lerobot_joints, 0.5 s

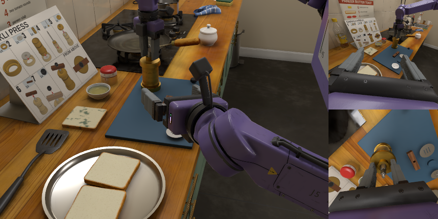R joints 115 17 43 59 107 88 117, 640 -195 144, 0 0 -100, -88 48 0, 38. L joints 140 111 48 121 -24 -55 126, 471 300 288, 55 -82 -17, -83 -54 -13, 94. Torso joints 772. Base. Camera 371 846 616, 17 -82 -55, -98 -20 -1
{"right_j1.pos": 115.0, "right_j2.pos": 17.3, "right_j3.pos": 43.3, "right_j4.pos": 58.6, "right_j5.pos": 106.6, "right_j6.pos": 87.8, "right_j7.pos": 117.5, "right_grip.pos": 40, "left_j1.pos": 140.1, "left_j2.pos": 110.6, "left_j3.pos": 48.2, "left_j4.pos": 120.5, "left_j5.pos": -23.7, "left_j6.pos": -54.7, "left_j7.pos": 125.8, "left_grip.pos": 100, "t1.pos": 771.6, "forward.pos": 0.0, "left.pos": 0.0, "turn_left.pos": 0.0}

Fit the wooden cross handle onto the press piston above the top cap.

{"right_j1.pos": 120.7, "right_j2.pos": 20.7, "right_j3.pos": 47.1, "right_j4.pos": 62.4, "right_j5.pos": 107.2, "right_j6.pos": 91.9, "right_j7.pos": 69.1, "right_grip.pos": 40, "left_j1.pos": 140.1, "left_j2.pos": 110.5, "left_j3.pos": 48.1, "left_j4.pos": 120.5, "left_j5.pos": -23.7, "left_j6.pos": -54.6, "left_j7.pos": 125.7, "left_grip.pos": 100, "t1.pos": 771.6, "forward.pos": -0.1, "left.pos": 0.0, "turn_left.pos": 0.0}
